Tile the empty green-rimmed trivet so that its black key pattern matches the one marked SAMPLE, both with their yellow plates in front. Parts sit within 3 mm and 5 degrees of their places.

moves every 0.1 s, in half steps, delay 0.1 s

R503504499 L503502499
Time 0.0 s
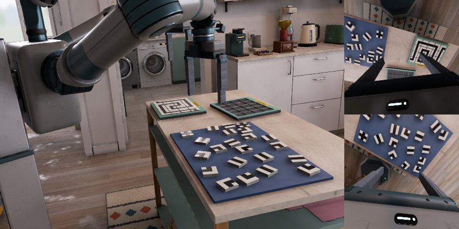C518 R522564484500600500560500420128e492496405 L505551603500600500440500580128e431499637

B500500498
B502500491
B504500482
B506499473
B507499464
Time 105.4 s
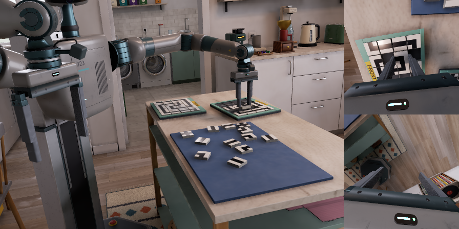C518 R435564406500600500455500411128e354493397 L582616624499600500406499466047e517535671

L503502499
L503502499
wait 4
L501502498
hold
hold
L500510500
L499518502502500501500
L499524502
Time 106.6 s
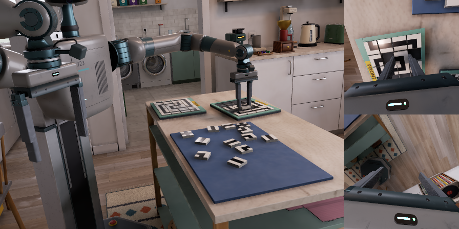C518 R435564406500600500455500411128e354493397 L582616624500600500406500465047e516535671

L500524500
L500520500
L500516500500500500513
hold
hold
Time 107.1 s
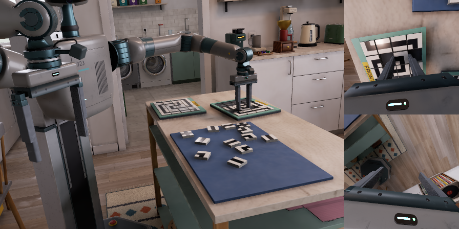C518 R435564406500600500455500411128e354493397 L581620625500600500406500465059e517536671

hold
L504502498
L504490498
L502476497
L496464481
L488464461500498500500e489482509
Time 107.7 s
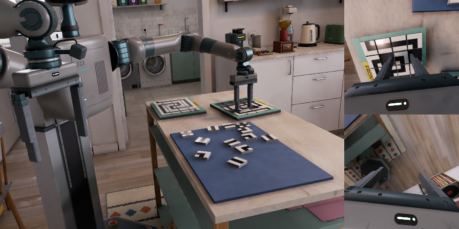C518 R435564406500600500455500411128e354493397 L582619624500600500406500465060e517536671

L479468428500496500500
L470476401
L462486378501494503500
L456496364501494503500
L452500357499494502500e536484454
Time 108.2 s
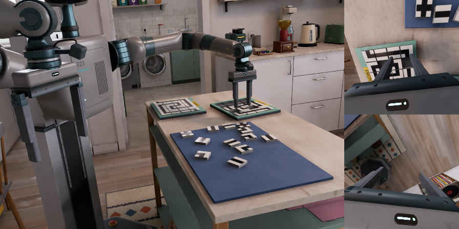C518 R435564406500600500455500411128e354493397 L577612611500600500407500463060e520533668

L452502352500494500500
L452502352500494500500
L452502352500494500500
L452504352499494502500
L451504351499494502500
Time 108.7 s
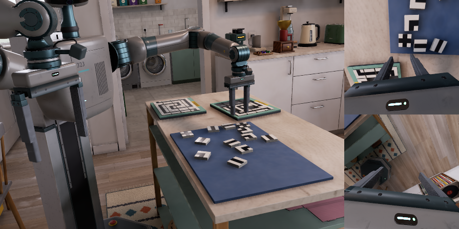C518 R435564406500600500455500411128e354494397 L568612583500600501409501459060e530531653

L451506351499494502500e546484403
L452504350497494501500
L453504351497494501500
L454504353500494500500
L456510362500494500500
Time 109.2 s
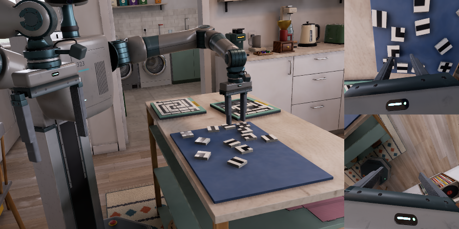C518 R435564406500600500455500411128e354493397 L558612553500600500411500455060e540530632

L458516373500494500500
L467522396e516498412
L475526418497496501500
L485526447
L492524468
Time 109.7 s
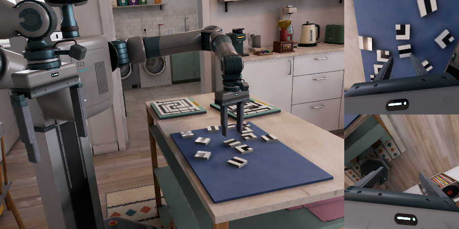C518 R435564406500600500455500411128e354493397 L550614530500600501412500452060e545531610

hold
L502510494500498500500
hold
hold
L503504499
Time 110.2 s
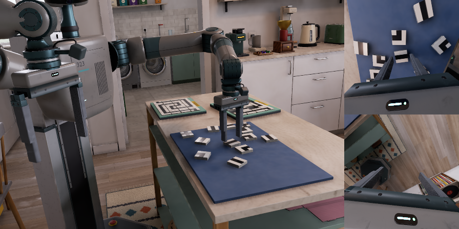C518 R435564406500600500455500411128e354493397 L549617526500600500413500451060e546532607

hold
hold
hold
L502504501
L503506502
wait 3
L504514501
L504522501
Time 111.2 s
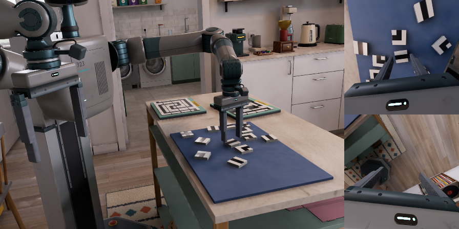C518 R435564406500600500455500411128e354493397 L549617526500600500413500451060e546532607

L504526501
L504522501498502499500
L504516501
hold
L502506501500500500500
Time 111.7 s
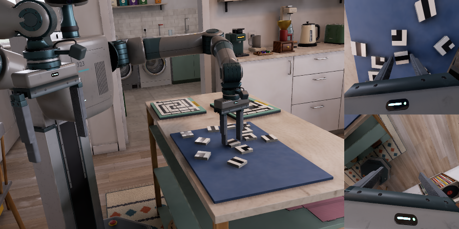C518 R435564406500600500455500411128e354493397 L549621526500600500413500451060e546534607

L502504501500500500460
L503504499500500500460
L503504499500500500460
L503504499500500500490
L503502499500500500490
L503488499500500500490
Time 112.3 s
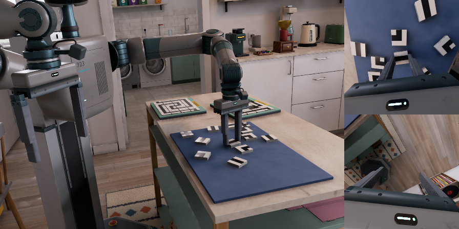C518 R435564406500600500455500411128e354493397 L549621526500600500413500451047e546534607

L505474503
L510462517
L519460537499502502500
L531466564
L544474592501504503500e482478594
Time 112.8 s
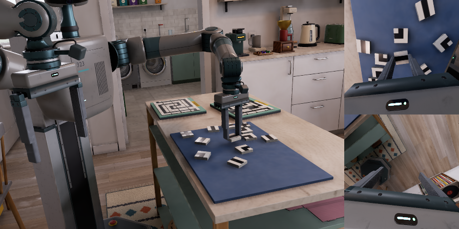C518 R435564406500600500455500411128e354493397 L551615529501600499412500452047e545532609

L551486614502506501500e476482611
L558492628e469488621
L561498635500506500500e464494622
L562500638e457496625
L562502638500506500500
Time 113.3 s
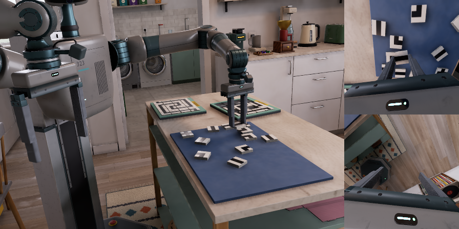C518 R435564406500600500455500411128e354493397 L560612552500600499411500455047e541530629

L562502638
L562500638502506501500
L563500639
L563500639502506501500
L563502639e448500585
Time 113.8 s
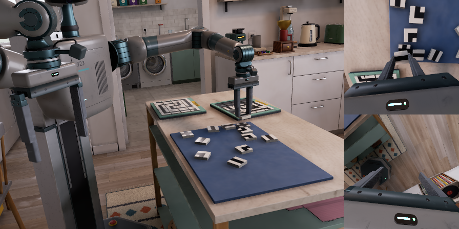C518 R435564406500600500455500411128e354493397 L572611579499600499409499458047e533531648

L563500639501506498500e446496580
L562500638
L562500638501506498500
L561500635
L560506629502506501500
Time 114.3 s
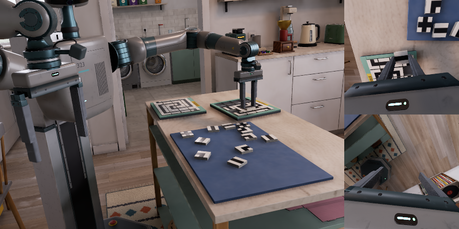C518 R435564406500600500455500411128e354494397 L584611606500600499408499461047e525532660

L555514619
L545522598503504499500
L535526577501504498500
L523526552
L514522529
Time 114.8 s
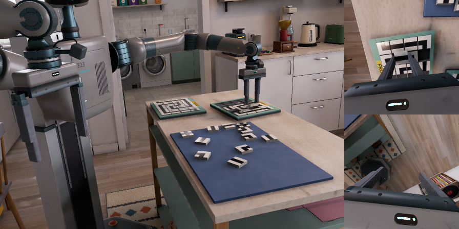C518 R435564406500600500455500411128e354494397 L593614627499600499407499464047e522535665

L508516513
hold
hold
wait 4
L502502497e487490515
hold
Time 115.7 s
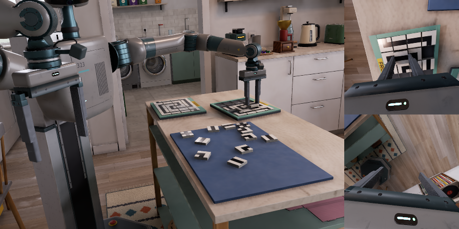C518 R435564406500600500455500411128e354494397 L594616629500600500406500465047e522536665

hold
hold
hold
hold
L503510499
L503518499502502501500
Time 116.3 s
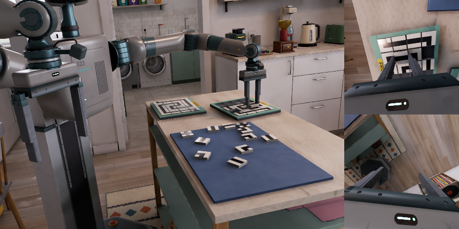C518 R435564406500600500455500411128e354493397 L594616629500600500406500465047e522535665

L503522499
L501522498
hold
L500512500500500500513
L503508499
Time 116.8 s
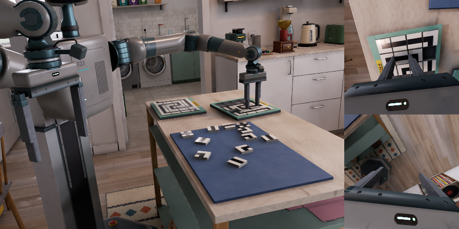C518 R435564406500600500455500411128e354493397 L594619629499600500406500466050e522536664

hold
hold
L503500499
L503488499
L499474497
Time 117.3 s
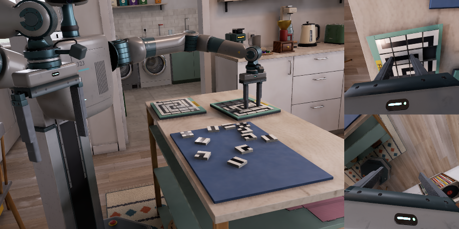C518 R435564406500600500455500411128e354493397 L594619629500600500406500466060e522536664

L490466486500502500500
L476464472500506500500
L457470449500510500500
L437476429500512500500
L421488413502514501500
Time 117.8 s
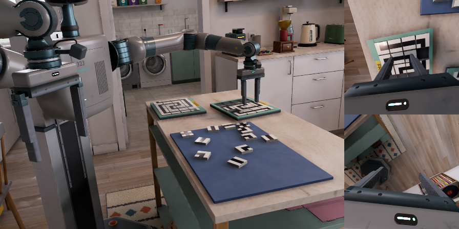C518 R435564406500600500455500411128e354493397 L589613624500600500405500469060e521534666

L412496402502514501500e482492519
L406502396500514500500e489492512
L403504394499514502500e493490507
L401506393499514502500
L401506393499514502500
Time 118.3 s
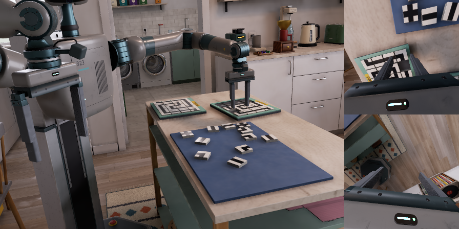C518 R435564406500600500455500411128e354493397 L572611605501600501403501478060e520533667

L401506393499514502500
L401506393498514503500
L401506393498514503500e525492466
L402508395499514502500e530490460
L408510400499516502500e533488450
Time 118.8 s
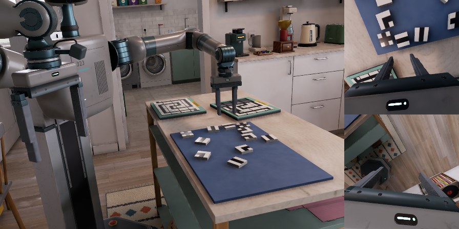C518 R435564406500600500455500411128e354493397 L552612584501600501401501487060e524533662

L416516410499516502500e533492447
L430522424499514502500
L445526442499512502500
L465526462
L481524478
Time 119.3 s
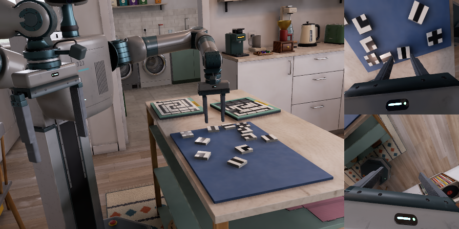C518 R435564406500600500455500411128e354493397 L538615569501600501400501496060e532532650

L491518489
hold
hold
hold
hold
L504514501
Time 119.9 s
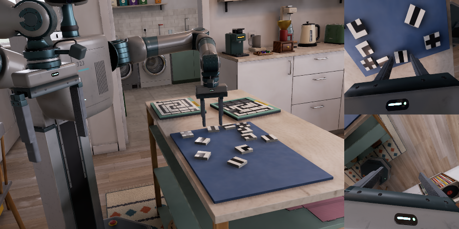C518 R435564406500600500455500411128e354493397 L536617567500600500400500497060e533533648

L506524499499500502500
L506526499
L504522501
L504516501
hold
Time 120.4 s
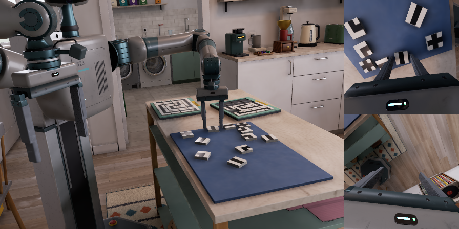C518 R435564406500600500455500411128e354493397 L536620567500600500400500497060e534534647

L503506499
L503504499500500500460
L503502499500500500460
L503502499500500500460
L503502499500500500490
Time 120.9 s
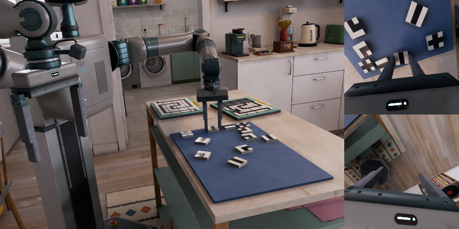C518 R435564406500600500455500411128e354493397 L536621567500600500400500497047e534535647

L503500499500500500490
L503488499500500500490
L503474502
L510464514502496501500
L522462532502492501500
L539468557502488501500
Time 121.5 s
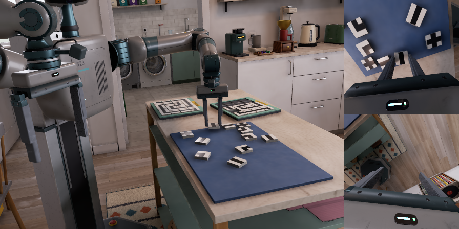C518 R435564406500600500455500411128e354493397 L537617568500600500400500496047e533533648

L555474580500484500500e448488581
L567484601500482500500e436496595
L573490614500482500500e431500596
L578494620500482500500e429506592
L580496621500482500500e431504581
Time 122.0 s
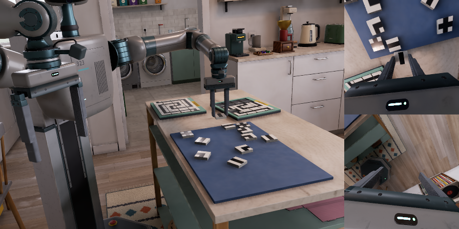C518 R435564406500600500455500411128e354493397 L547612585499600500401499486047e525532661

L581498624502480501500
L580498621503480499500
L574504615503480499500
L568512606501482498500
L556520588501484498500
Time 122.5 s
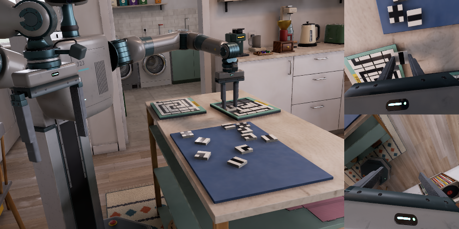C518 R435564406500600500455500411128e354493397 L562611608499600500404499473047e515534672

L545526569501486498500
L530526544501490498500
L519522525
L512514511500496500500
hold
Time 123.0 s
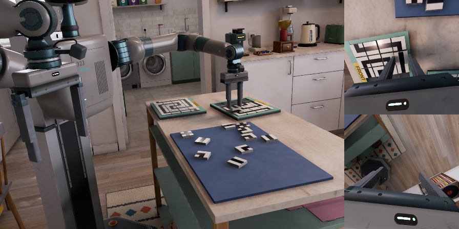C518 R435564406500600500455500411128e354493397 L569615620500600500406500466047e512536676

hold
hold
L501504498
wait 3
L502510501501500498500
L502518501
L500522500
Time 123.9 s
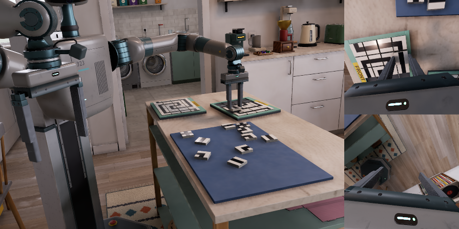C518 R435564406500600500455500411128e354493397 L570616620500600500406500465047e512536676

L501522498
L502516497
L503512499500500500513
L503508499
hold
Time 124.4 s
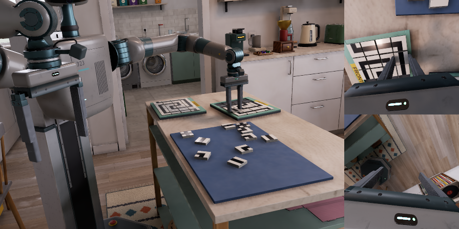C518 R435564406500600500455500411128e354493397 L569619620500600500406500465056e512537676

hold
L501502498
L501488498
L501474496
L501464481
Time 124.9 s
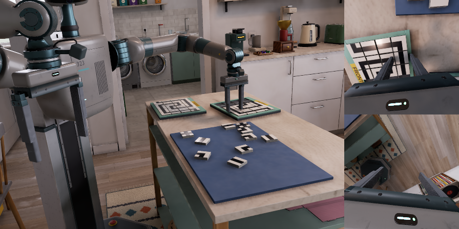C518 R435564406500600500455500411128e354493397 L569619620500600500406500465060e512537676

L501464460500502500500
L500470428e523482477
L500478399502504501500e540480459
L500488375502504501500e553478442
L497498361e558480431
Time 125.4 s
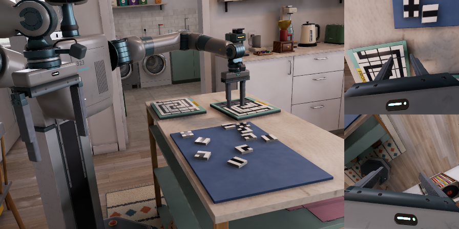C518 R435564406500600500455500411128e354493397 L569612609500600500406500466060e516534672

L497502354500504500500
L497506351500504500500
L496506348500506500500
L497508351
L498512356497504501500e550488404
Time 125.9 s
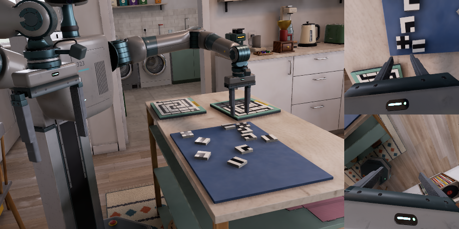C518 R435564406500600500455500411128e354493397 L568612580500600501405500469060e530532654

L499518369497504501500e542494413
L498524392e532498427
L498528417498504499500e522504445
L501526445
L502522468
